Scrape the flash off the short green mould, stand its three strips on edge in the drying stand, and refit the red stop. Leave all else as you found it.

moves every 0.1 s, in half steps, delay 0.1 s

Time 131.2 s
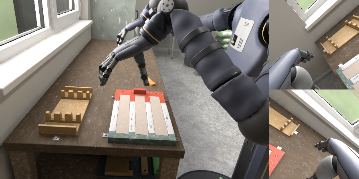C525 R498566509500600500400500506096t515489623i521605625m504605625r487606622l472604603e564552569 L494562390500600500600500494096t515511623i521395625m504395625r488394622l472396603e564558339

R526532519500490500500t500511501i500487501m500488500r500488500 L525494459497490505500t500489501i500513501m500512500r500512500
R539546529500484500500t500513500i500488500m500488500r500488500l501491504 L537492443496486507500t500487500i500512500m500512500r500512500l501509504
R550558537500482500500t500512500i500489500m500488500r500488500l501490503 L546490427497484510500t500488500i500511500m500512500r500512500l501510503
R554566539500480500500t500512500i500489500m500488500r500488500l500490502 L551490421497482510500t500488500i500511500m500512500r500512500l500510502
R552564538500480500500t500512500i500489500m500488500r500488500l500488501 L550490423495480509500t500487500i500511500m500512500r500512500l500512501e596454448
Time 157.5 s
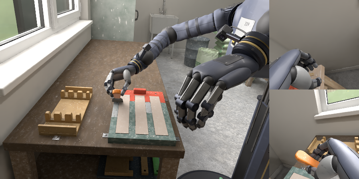C525 R486591435496560420401485494022t518528624i520565626m505563625r487561621l481544601e548556546 L526555335479597484590525536027t515474625i521432625m504432625r488431622l472430609e612570332

R500494525
R501482510l495504502
R520470488l495505501
R543462464l495504500e494500490
R566476440l497502499e494518474
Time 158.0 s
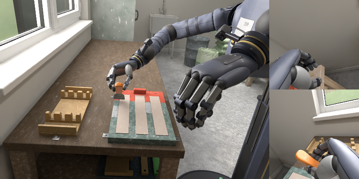C525 R489586436496560420401486494022t518528624i520565626m505563625r487561621l476549603e549554548 L526555335480597484590525536027t515474625i521432625m504432625r488431622l472430609e612570331

R578490427l500499499e497536460
R582498420499500502500l503495499e500546447
R580500423
R580502428
R574504434e503536437
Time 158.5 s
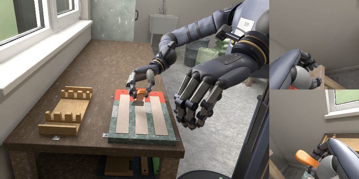C525 R509585416496560420401485494022t518528624i520565626m505563625r487561621l477546602e548563537 L526555335480597484590525536027t515474625i521432625m504432625r488431622l472430609e612570331

R552520451
R528536474
R510536487
R500526491
R501514494
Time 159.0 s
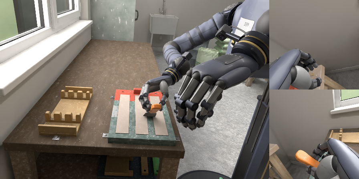C525 R519591406496560420401485494022t518528624i520565626m505563625r487561621l479545601e551572526 L526555335480597484590525536027t515474625i521432625m504432625r488431622l472430609e612570331

Rl498503503
Rl497506504
Rl497508505
R500502504l496509505
R499502513l495511505
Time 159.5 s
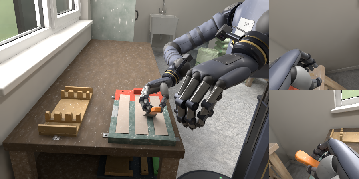C525 R519592406496561421401485494022t518528624i520566626m505564626r487561621l479545601e551572526 L526555335480597484590525536027t515474625i521432625m504432625r488431622l472430609e612570331

R498504529l494511505e505496528
R497506554e510494552
R497506574e517494572
R499504584e524492580
R500502585e529488583
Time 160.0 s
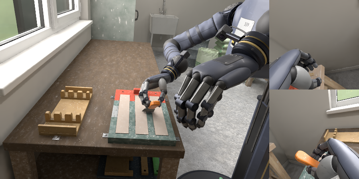C525 R519592420495561421401485494022t517528624i520566626m505564626r487562621l478549602e553569540 L526555335480597484590525536027t515474625i521432625m504432625r488431622l472430609e612571331

R500502582e533484580
R499508580l499495501
R498508565l500494500
R499504543498500499500l500494500
R499492522r500497499l499496501
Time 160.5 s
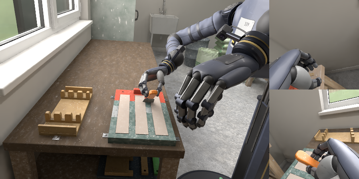C525 R519591437496561421401485494022t519528624i520565626m505563626r487561621l481544602e560565556 L526555335479597484590525536027t515474625i521432625m504432625r488431622l472430609e612570331

R496482507l497500501
R482468487t499536484l496504501
R466460463l497505500e458474465
R449474439l498506500e448480441
R440490423l499506500e451490424
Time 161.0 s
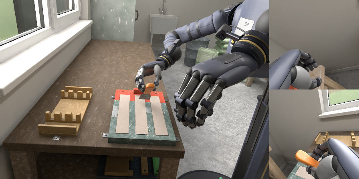C525 R512584431496560420401485494022t518528624i520565626m505564626r486561621l477547602e553561549 L526555335479597484590525536027t515474625i521432625m504432625r488431622l472430609e612570331

R436498418l500503500e456494416
R433500419l500499500e460490411
R435500420l501496500e466488410
R435500420499500502500e471486408
R436502423e477486409
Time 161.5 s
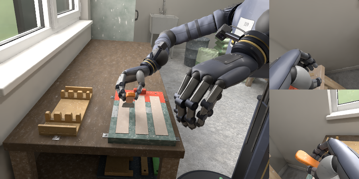C525 R496584411496560420401485494022t518528624i520565626m505564626r486561621l477548603e544558531 L526555335480597484590525536027t515474625i521432625m504432625r488431622l472430609e612570331

R443506429e484488413
R464522454e498502439
R484536480
R495536493
R499522493
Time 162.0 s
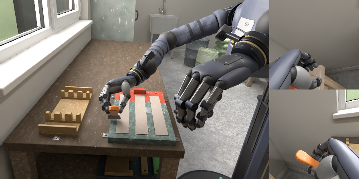C525 R485590397496560420401485494022t518528624i520565626m505564626r486561621l478546602e542558511 L526555335480597484590525536027t515474625i521432625m504432625r488431622l472430609e612570331

R501514494
Rl498501502
Rl496503503
hold
Rl495504504
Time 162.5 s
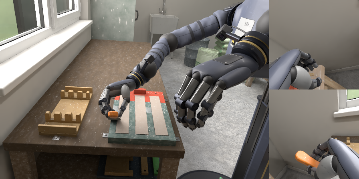C525 R486592396496561421401484493022t518528624i520565626m505564626r486561621l479545601e542559510 L526555335480597484590525536027t515474625i521432625m504432625r488431622l472430609e612570331

R500504512l495505504
R501504523
R498504536
R499506543
R499506547e503504543
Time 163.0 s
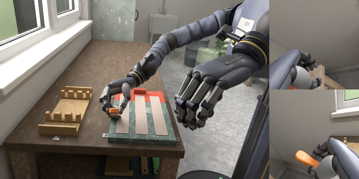C525 R486591402496561421401484494022t518528624i520566626m505564626r486561621l479546602e542559516 L526555335480597484590525536027t515474625i521432625m504432625r488431622l472430609e612570331

R499506547e503502543
R500506546e506502542
R500506546
R498508549
R497508551
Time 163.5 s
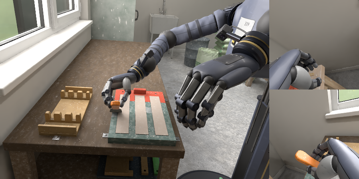C525 R486591413496561421401484493022t518528624i520566626m505564626r486561621l479546602e543558527 L527555334479597484590525536027t515474625i521432625m504432625r488431622l472430609e612570331

R497508551 L498500503
R497510551
R500508546
R502506542
R499506538e509498533
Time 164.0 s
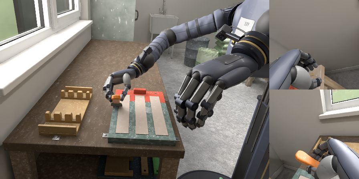C525 R486591425495561421401484494022t518528624i520566626m505564626r486561621l479546602e545557537 L526555335479597484590525536027t515474625i521432625m504432625r488431622l472430609e612570331

R499506531e508498527
R500496521e505496519
R505482507e502492513
R519468490e498492503
R540462474l500500499e497498496
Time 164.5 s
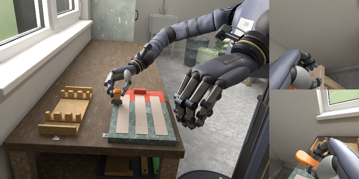C525 R487588428496561421401485494022t517528624i520565626m505564626r486562622l476549604e546555541 L526555335480597484590525536027t515474625i521432625m504432625r488431622l472430609e612570331

R565472458499500502500l502497497e503518486
R582490448l503494496e507536474
R589500444l501497498e508542465
R587502443l499500501e507540458
R583502446t501536484e508538454
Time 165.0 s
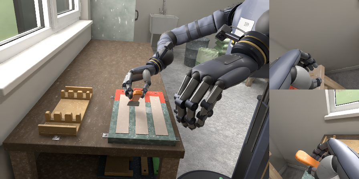C525 R508585414495560420401484494022t517528624i520565626m505564626r486562622l479545601e547563534 L526555335480597484590525536027t515474625i521432625m504432625r488431622l472430609e612570331

R576506451e509536455
R550522468e513532468
R522536485e516528484
R505536491e512522491
R500524491e508514491
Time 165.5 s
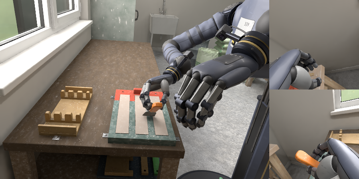C525 R519590407495560420401484494022t517528624i520565626m505564626r486562621l478546602e550570527 L526555335480597484590525536027t515474625i521432625m504432625r488431622l472430609e612570331

R501512494l499502501e504506493
Rl498504503
Rl497506504
R499504502l496507505
R498504503l495507505
R499504511l494508505
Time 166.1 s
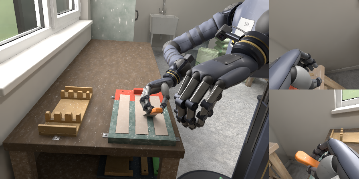C525 R519592405495561421402484494022t518528624i520566626m505564626r486561621l479545601e550571525 L526555335480597484590525536027t515474625i521432625m504432625r488431622l472430609e612570331

R499504522
R498506536
R499506543
R498506545e512498544
R498506545e512496544
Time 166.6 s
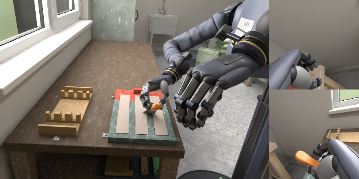C525 R520592413495561421401484494022t518528624i520566626m505564626r486562621l479546601e552570533 L526555335479597484590525536027t515474625i521432625m504432625r488431622l472430609e612570331

R498506545e514498545
R498506545e517500544
R498506545e518498545
R497508546e519498543
R498506540e518498538
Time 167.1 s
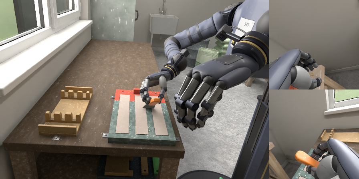C525 R520592423495561421401484494022t518528624i520566626m505564626r486562621l479546602e554568542 L526555335479597484590525536027t515474625i521432625m504432625r488431622l472430609e612570331

R499506531e516500529
R499500518e511500518
R498492508e504496509
R498478503e497490505
R499466502e494486503 L500500500
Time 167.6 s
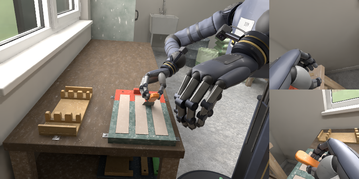C525 R519590428495561421401484494022t517528624i520566626m505564626r486562622l477549604e555565548 L526555335480597484590525536027t515474625i521432625m504432625r488431622l472430609e612570331

R500468500l501496498e494486503
R500478500l504491495
R500490500l504490494
R499496502499500502500l502495497
Rl499502501
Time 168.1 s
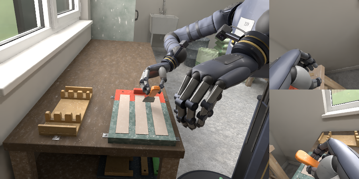C525 R519585428495560420401484494022t517528624i520566626m505564626r486562622l479542600e554563548 L526555335480597484590525536027t515474625i521432625m504432625r488431622l472430609e612570331

Rl498504503
hold
hold
R501500498
hold
R503498499
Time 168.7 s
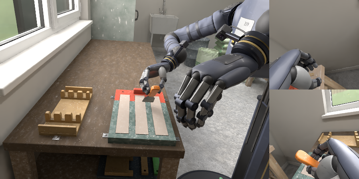C525 R519585428495560420402483494022t517528624i520566626m505564626r486562622l478546602e554563548 L526555335480597484590525536027t515474625i521432625m504432625r488431622l472430609e612570331

hold
hold
hold
R499498513504498500500
R500496528507496499500
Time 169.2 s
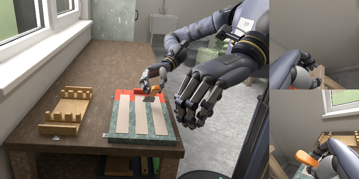C525 R520585428495560420402484494022t517528624i520566626m505564626r486562622l478546602e554563548 L526555335480597484590525536027t515474625i521432625m504432625r488431622l472430609e612570331

R503492552513494501500
R505488576520490502500e507430566
R505484592523488504500e514408577
R506484600526488503500
R505486601527486501500
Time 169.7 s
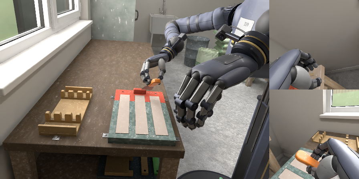C525 R521582450500574433403484482022t517528624i520566626m505564626r486562622l478546602e558544566 L526555335480597484590525536027t515474625i521432625m504432625r488431622l472430609e612570331

R505488601527486501500
R506494604526488503500e556418564
R506500604523488504500e563426556
R506506604521490503500e565440548
R507512602521490503500
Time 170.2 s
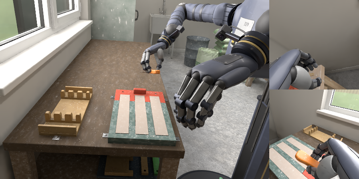C525 R523581476504586449406486470022t517528624i520566626m505564626r486562621l478546602e570527580 L526555335480597484590525536027t515474625i521432625m504432625r488431622l472430609e612570331

R508522601520492502500
R506526600517494503500
R505530597517494503500
R505532597517494503500e570504526
R507532598516494504500e574522523
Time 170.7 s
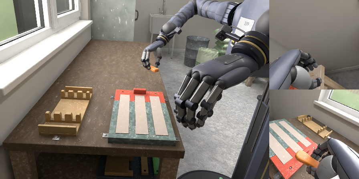C525 R525589506504594466408490461022t517528624i520566626m505564626r486562621l478546602e593520591 L526555335480597484590525536027t515474625i521432625m504432625r488431622l472430609e612570332

R507532598516494504500
R507536593515494502500
R507542586512494502500
R505554565511496501500
R502560542506498501500
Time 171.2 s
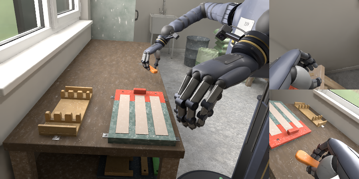C525 R527600530503597477410493457022t517528624i520566626m505564626r486562622l478546602e607524594 L526555335479597484590525536027t515474625i521432625m504432625r488431622l472430609e612570331

R500552521
R500536512
R500516504
hold
hold
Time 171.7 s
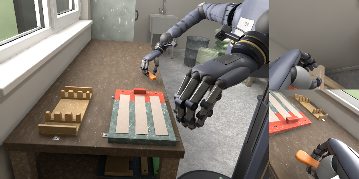C525 R527609533503598478410493456022t517528624i520566626m505564626r486562622l478546602e605525593 L526555335480597484590525536027t515474625i521432625m504432625r488431622l472430609e612570331

hold
R501510498501500503500
R499522497e495512497
R499532497501500503500
R501534498499500502500
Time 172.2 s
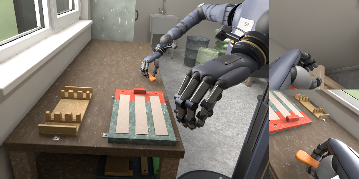C525 R527613532502598479411492456022t517528624i520566626m505564626r486562621l478546602e603527593 L526555335480597484590525536027t515474625i521432625m504432625r488431622l472430609e612570331

R501528498
R500520500
R502510501
hold
hold
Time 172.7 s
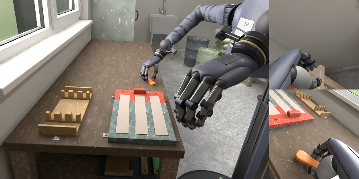C525 R527618532501598478411491456022t517528624i520566626m505564626r486562621l478546602e601528593 L526555335480597484590525536027t515474625i521432625m504432625r488431622l472430609e612570331

R500500500
Rt500528490i500482494m500492497r500497499l500501500
Rt500510498i500494499m500497499r500499500l500501500
R500500500500502500500t500499500i500501500m500501500r500501500
Rt500498500i500502500m500502500r500502500l499501500
R500498500500500500500t500498500i500503500m500504500r500504500l499503501
Rt500497500i500504500m500504500r500505500l499504501
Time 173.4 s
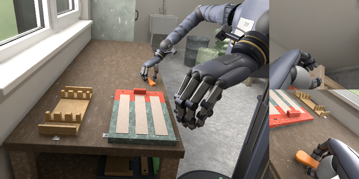C525 R527618532501598478410491457027t518525624i519568626m505566626r486563622l477547602e601529593 L526555335480597484590525536027t515474625i521432625m504432625r488431622l472430609e612570331

Rt499491500i501509500m500509500r501511500l497518505
Rt498493500i501506499m500508499r501510500l497522506
R500498500t498496500m500505499l498515504
R500488500l498514502
R501472498i501500500
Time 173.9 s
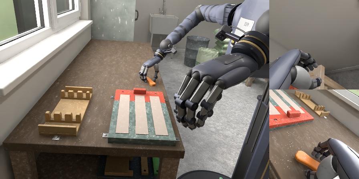C525 R527617532501598478410491456042t516518624i520575625m504575625r487575622l474569609e601528593 L526555335480597484590525536027t515474625i521432625m504432625r488431622l472430609e612570331

R498446495502496501500l499507500
R494430485502492501500l500503500
R489444466503480502500
R484470447505468503500
R479486440505464503500
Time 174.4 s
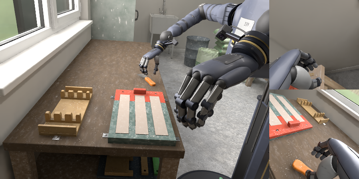C525 R525604527502598480416491447042t515518624i521575625m504575625r487576622l473578609e601526593 L527555335479597484590525536027t515474625i521432625m504432625r488431622l472430609e612570331

R479492440507464504500
R480494441506462506500
R480494441506462506500e430498474
R481492439505464503500e432494473
R480492441507464504500
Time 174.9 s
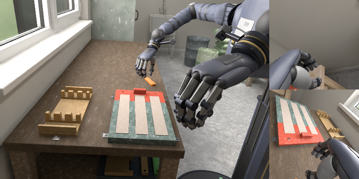C525 R520602511503599487440492421042t515518624i521575625m504575625r487576622l473578609e582525587 L526555335479597484590525536027t515474625i521432625m504432625r488431622l472430609e612570331

R480494441506464506500
R483494440506464506500
R483492440507464504500
R480492441507462504500
R480494441505462503500e439504450
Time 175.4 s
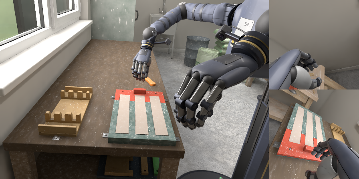C525 R514600495503600495471496405042t515518624i521575625m504575625r487576622l473578609e565527576 L526555335480597484590525536027t515474625i521432625m504432625r488431622l472430609e612570331

R482498442504464505500e445502451
R485510448504470505500
R489528459505476503500
R492540477503486502500
R498548495
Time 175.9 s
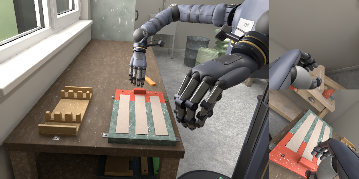C525 R510602483500600500497500400042t515518624i521575625m504575625r487576622l473578609e554529566 L526555335480597484590525536027t515474625i521432625m504432625r488431622l472430609e612571331

R501540503
R501528503
R500512500
hold
R500500500
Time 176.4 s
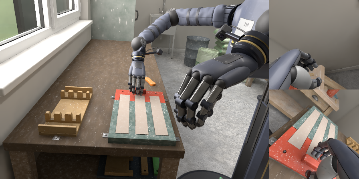C525 R510611482500600500499500400042t515518624i521575625m504575625r487576622l473578609e553535563 L526555335480597484590525536027t515474625i521432625m504432625r488431622l472430609e612571331

hold
hold
hold
Rt501514500i500493501m499492501
Rt502521499i501487498m499487497
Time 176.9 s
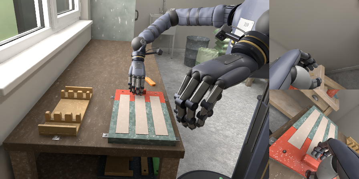C525 R510611482500600500499500400042t515518624i521575625m504575625r487576622l473578609e553535564 L526555335480597484590525536027t515474625i521432625m504432625r488431622l472430609e612571331

Rt502522498i501486497m500486496
Rt503522496i500486496m501486494
Rt502525494i499489498m501488496
Rt502529491m500487495
Rt502530489i499490497
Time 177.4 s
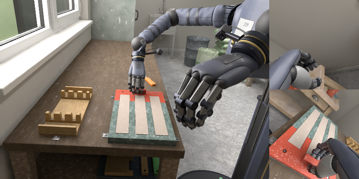C525 R510611482500600501499501400015t517533626i522562624m504562623r487576622l473578609e553534564 L526555335480597484590525536027t515474625i521432625m504432625r488431622l472430609e612571331

Rt501531489
hold
hold
R499492497
R499480497e499482502
R499464497
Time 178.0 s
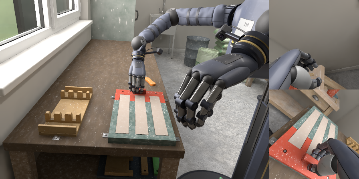C525 R510609482500600501500501400014t516534626i522563625m503563624r487576622l473578609e553533564 L526555335480597484590525536027t515474625i521432625m504432625r488431622l472430609e612571331

R496454503
R482452524499510502500
R462458552499518502500
R454478578498524499500
R453494588498528499500e529498530
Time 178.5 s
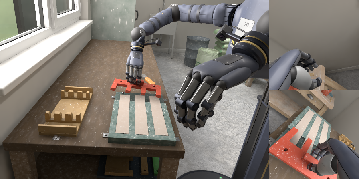C525 R504600492500600500489500401014t517535626i522565625m503563624r487576622l473578609e557529569 L526555335480597484590525536027t515474625i521432625m504432625r488431622l472430609e612570331

R453500593500528500500e527496526 L501498503
R452498590499528502500e522500522
R451500587500528500500e521504519
R451500587500528500500e517504514 L501500498
R451502587500528500500e515504511
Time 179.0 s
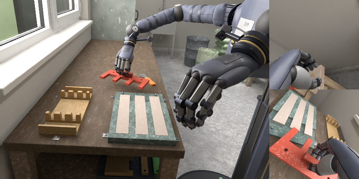C525 R491601517500600500463500407014t517535626i522565625m503563624r487576622l473578609e564529575 L526555335480597484590525536027t515474625i521432625m504432625r488431622l472430609e612570331

R455506585500528500500e506506506
R468528560500520500500e503514499
R482546531502510501500e497524494
R492548509e496524491
R499538502e495520493
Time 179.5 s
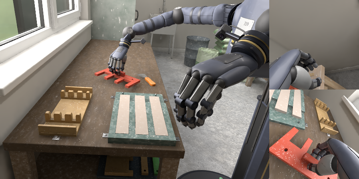C525 R484608530501600500449500414014t517535626i522565625m503563624r487576622l473578609e564533575 L526555335480597484590525536027t515474625i521432625m504432625r488431622l472430609e612570331

R501526498e494512494
R503522499
R501510498
hold
R501506498500500500500
